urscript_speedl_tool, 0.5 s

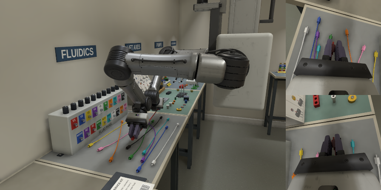R 85 408 1278, 26 58 78, 95 1 -32, 13. L -51 407 875, -25 58 -78, -95 0 31, 13. Base. Camera 494, -1 25 97, 100 2 0

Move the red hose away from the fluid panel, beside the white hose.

speedl(in_tool([-0.064, 0.146, -0.044, -0.04, 0.00, 0.03]), a=5) # right
rq_move(254) # right
speedl(in_tool([0.018, -0.124, 0.077, -0.05, 0.00, 0.02]), a=5) # left
rq_move(255) # left
set_base([0.000, 0.000, 0.000])
